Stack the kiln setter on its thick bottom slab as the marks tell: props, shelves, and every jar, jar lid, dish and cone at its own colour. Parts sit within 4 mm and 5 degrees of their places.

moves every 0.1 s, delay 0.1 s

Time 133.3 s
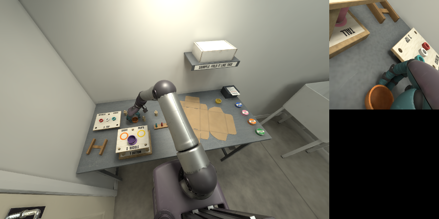C551 R436691374500600499409499459046t515515624i524576625m506576625r490540566l479539559e498581335

Rt500507499i499499499m500499499r500500499l500500499
Rt500513499i499498500m500498499r500500497l500500497
R501497499t501513499i499495500m500496499l501500497
R501484498500499500500i500493500m500494499r500500497
R501468496500498500500i499492499m500492499r500500497l501501498
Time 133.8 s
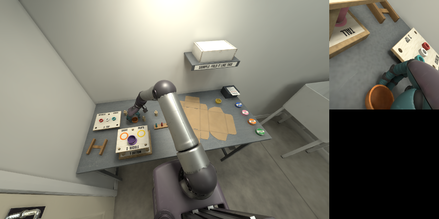C551 R436691374500600499409499459044t515517624i524577626m506577625r490540563l479539557e498581335

R500451490501495500500l500500498
R499442481500492500500t500512498m500494499r500500497l500500498
R498440470500490500500l500500498e502460472
R497443461500488500500i500494499r500501497l500501498
R496449452500487500500
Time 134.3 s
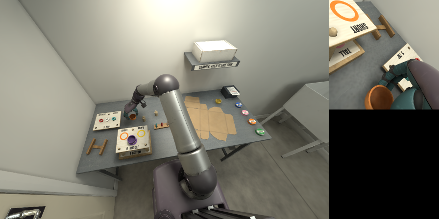C551 R435673369499600500412499452044t515516625i524575626m506575626r491540559l479539554e500569328

R495455446500486500500
R495463441500487500500r499501499l500501499
R495471437499487499500
R494482433499488499500
R494493435499489500500t501512498r500501499l500501499e499482473
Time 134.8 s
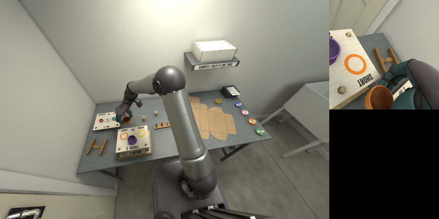C551 R433654344500600500424500435044t515516624i524575626m507575626r490541557l478541552e502551312

R496509447500491500500
R498520464500493500500
R500519482
R500511492
hold
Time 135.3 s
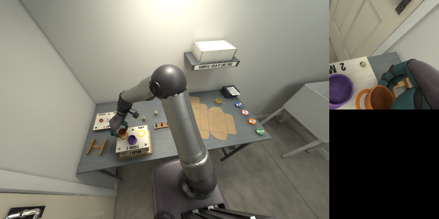C551 R431658327500600500432500427044t515516624i524575626m507575626r490542556l478542551e500550308

hold
hold
hold
R501504500
R501507500499500501500
R501510499
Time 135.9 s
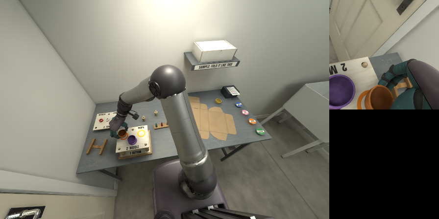C551 R431659327500600500432500427044t515516624i524575626m507575626r490542556l478542551e500551309

R501508499
R501505499
hold
hold
Rt501509499i499496499m500496499r500501500
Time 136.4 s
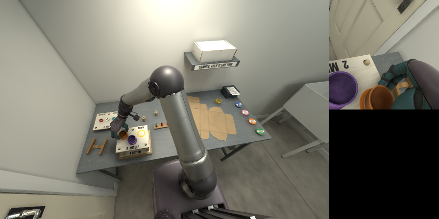C551 R431662327499600499432499427044t515516624i524575626m507575626r490542556l478542551e499552310

R501499499t500503500i500498500m500499500
Rt500499500i500501500m500501500r500499500
R502496500t500497500i500503500m500503500r500499500
R506487502500502501500t500495500i500505500m500505500
R514477506500504501500t500491500i500510500m500510500r500499504l500498504
R532474515500508500500t500494500i500507500m500508500l500499503
R551477525500513500500t500497500r500499507l501498505
R565483533500517500500i499501500m500501500l500500503
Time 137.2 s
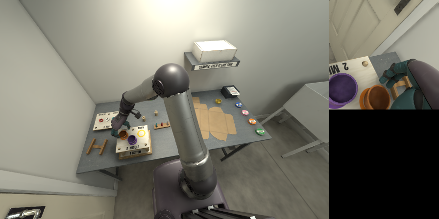C551 R435656328499600499429498429062t515508624i524585626m507585626r490541559l478540554e504548308

R572488536500520500500r500500504l500500503e534483487
R573492536500521500500t500501500l500500502
R573494537500523499500r500500502
R573496537500524499500l501500501
R574497537500525499500l501500501
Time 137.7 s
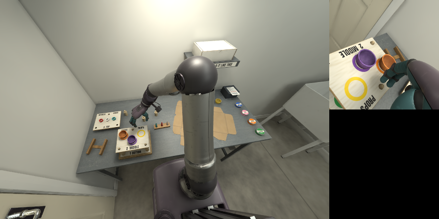C551 R466651345499600499411498455063t515508624i523586626m507586626r490540565l478540558e520541302

R574499536500526500500
R574499537500527500500l500499501
R574500537500528500500e517500502
R574501537500528499500
R573502537501529499500
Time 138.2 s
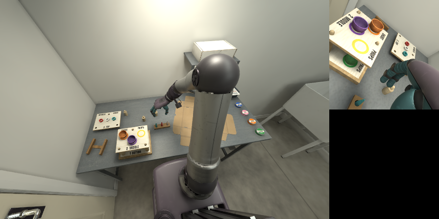C551 R493651359498600499401498489063t515508624i523586626m507586626r490540566l479539559e528540302

R573502537501529499500
R573503537501530499500
R573504536500530500500
R573505536500531500500
R573506536500531500500e517513519
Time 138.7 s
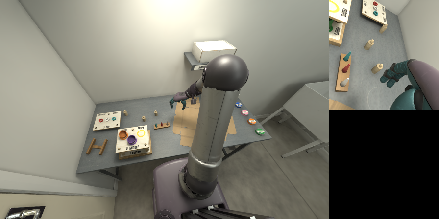C551 R524652375499600500405499531063t515508624i523586626m507586626r490540566l479539559e535543306

R573507537500531499500
R572508537500530499500
R572508537500529499500
R572509536501529499500
R572510536501529499500
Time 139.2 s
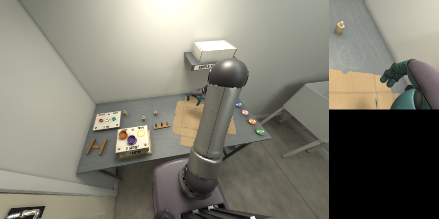C551 R554655391499600500428500569063t515508624i523586626m507586626r490540566l479539559e543550315

R572511536501529499500e518528526
R571513537501528500500
R570514537500527500500
R570517536500526500500
R570518536500525499500
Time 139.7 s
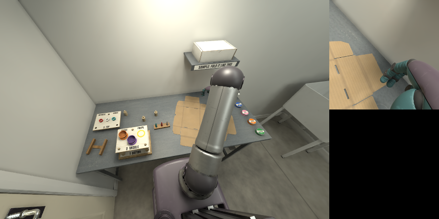C551 R588661408499600500465500594063t515508624i523586626m507586626r490540566l479539559e553565328

R569522535501523499500
R567525535501522499500
R564532533501521499500e528568523
R558538531501519499500
R543541523501515499500
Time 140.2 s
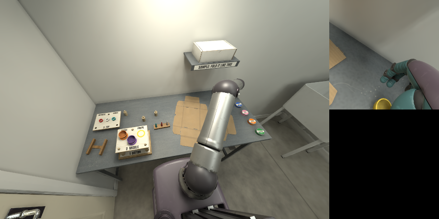C551 R614670422499600500495500600063t515508624i523586626m507586626r490540566l479539559e563584336

R527538515501511499500
R512526507501507499500
R504513503
hold
R499500499500500500500
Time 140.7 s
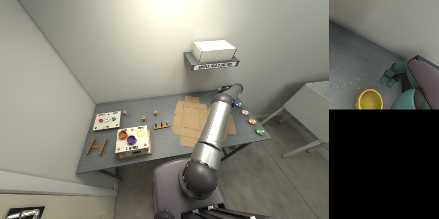C551 R626684428500600500511500599063t515508624i523586626m507586626r490540566l479539559e570604339

hold
hold
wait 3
R497498499
hold
hold
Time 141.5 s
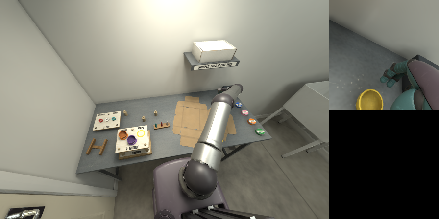C551 R626684428500600500511500599063t515508624i523586626m507586626r490540566l479539559e570604339

hold
hold
R498506497
R497513496
R497520496
R498519498
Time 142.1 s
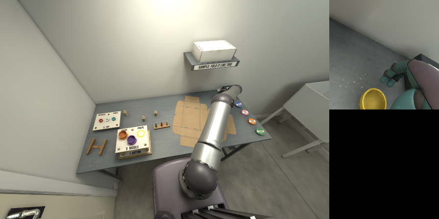C551 R625688428500600500511500599063t515508624i523586626m507586626r490540566l479539559e569605339

R499513498
hold
hold
R499499499
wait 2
Rt500505500i500496500m500495500
